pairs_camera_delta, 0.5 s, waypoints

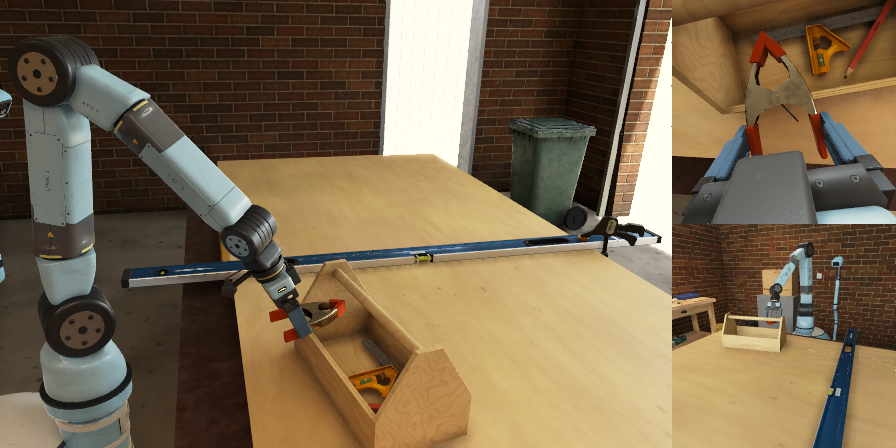R -85 196 1161, 35 81 48, 41 33 -85, 92. Camera 787, 2 -94 -35

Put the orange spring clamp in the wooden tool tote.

position x=+87 y=+24 z=+52 rotation rx=-0.7 ry=-0.5 rz=+1.3 grip=-7
